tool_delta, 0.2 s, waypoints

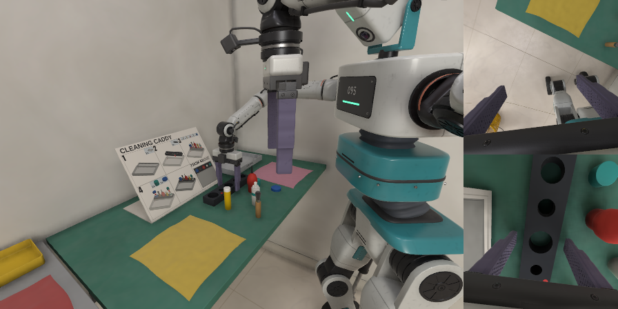R -36 451 914, 0 100 0, 81 1 -58, 86. L 82 135 403, 0 100 0, 6 0 100, 128. Base. Camera 480, -1 32 95, 100 5 0

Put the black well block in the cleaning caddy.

R500500500500500501460 L500500500 B500500500
